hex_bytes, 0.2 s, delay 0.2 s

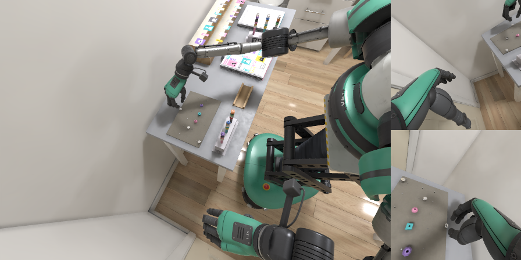R -140 675 429, 0 100 -1, -74 -1 -67, 17, tips 15 31 125, 24 62 125, 6 63 125, -10 40 66, -22 39 59. L 42 521 -38, 0 100 0, 98 0 -22, 96, tips 15 12 123, 21 -106 124, 4 -106 125, -13 -107 122, -28 -104 102. Base. Camera 1537, -9 92 39, 100 10 0

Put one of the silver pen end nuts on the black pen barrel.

7FB7FD83C800800800D42800800800800800800800800800800800800800800800800800800800800800000800800800800800800800800800800800800800800800800800800
